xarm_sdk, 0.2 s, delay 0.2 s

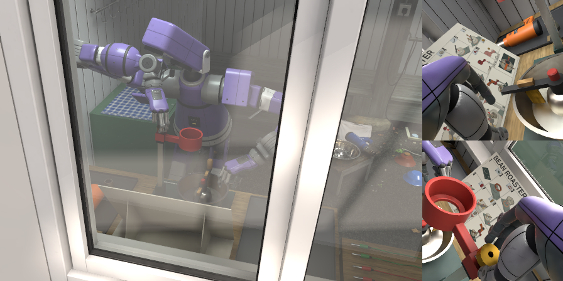R 359 -44 319, 1 -2 -100, 84 54 -1, 32, tips 14 22 125, 24 70 126, 7 70 126, -10 42 56. L 428 224 159, 13 -22 -97, -49 84 -26, 23, tips 15 -20 124, 15 -73 125, 7 -44 74, -10 -40 66. Base. Camera 1659 399 1087, -84 -17 -51, -22 97 5
right.set_servo_cartesian([358.6, -44.2, 318.9, -179.7, 1.1, 122.6])
right.set_gripper_position(286)
right.move_thumb(14.3, 22.5, 124.6)
right.move_index(23.7, 70.0, 125.9)
right.move_middle(6.6, 69.6, 125.5)
right.move_ring(-9.9, 42.5, 56.5)
left.set_servo_cartesian([428.4, 224.2, 158.8, -165.2, -0.2, -149.8])
left.set_gripper_position(208)
left.move_thumb(15.2, -19.9, 124.2)
left.move_index(15.3, -73.1, 125.4)
left.move_middle(6.6, -43.7, 74.4)
left.move_ring(-10.0, -40.1, 66.2)
base.move(0.0, 0.0, 0.0)

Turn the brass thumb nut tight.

right.set_servo_cartesian([358.0, -44.9, 318.8, -179.7, 1.1, 123.6])
right.set_gripper_position(371)
right.move_thumb(14.9, 17.4, 124.5)
right.move_index(23.7, 76.8, 125.9)
right.move_middle(6.6, 76.3, 125.6)
right.move_ring(-9.9, 40.5, 64.8)
left.set_servo_cartesian([428.3, 224.3, 158.9, -165.2, -0.2, -149.8])
left.set_gripper_position(210)
left.move_thumb(15.1, -19.9, 124.2)
left.move_index(15.3, -73.8, 125.4)
left.move_middle(6.6, -43.8, 74.5)
left.move_ring(-10.0, -40.1, 66.3)
base.move(0.0, 0.1, 0.0)
